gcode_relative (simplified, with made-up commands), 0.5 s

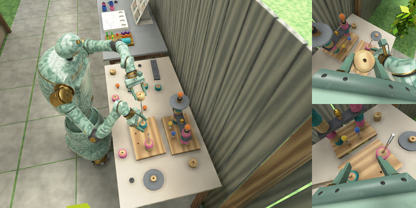R 585 -301 176, 63 -7 -77, -12 -99 -1, 78. L 568 -215 357, 36 -54 -76, -84 -55 -1, 54. Base. Camera 686 -1022 1309, -2 62 -79, 100 3 0

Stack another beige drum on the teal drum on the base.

T2 G91 G1 X-1.5 Y-1.2 Z-28.3 A-0.5 B0.5 C0.0 S42.4
